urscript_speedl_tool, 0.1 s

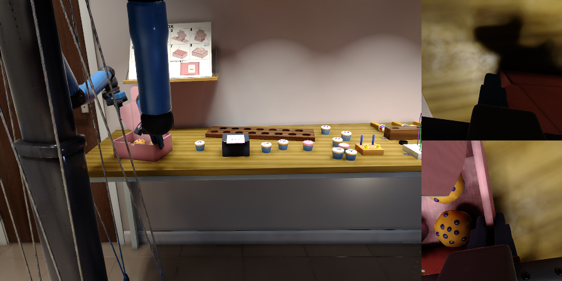R -246 431 1273, 10 95 29, 94 0 -34, 13. L -457 349 1500, 22 97 1, 92 -21 -32, 0. Base. Camera 493, -1 31 95, 100 4 0

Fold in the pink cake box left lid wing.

speedl(in_tool([0.000, 0.000, 0.000, 0.00, 0.00, 0.00]), a=5) # right
rq_move(255) # right
speedl(in_tool([-0.018, -0.001, 0.000, 0.00, 0.00, 0.00]), a=5) # left
rq_move(255) # left
set_base([0.000, 0.000, 0.00])
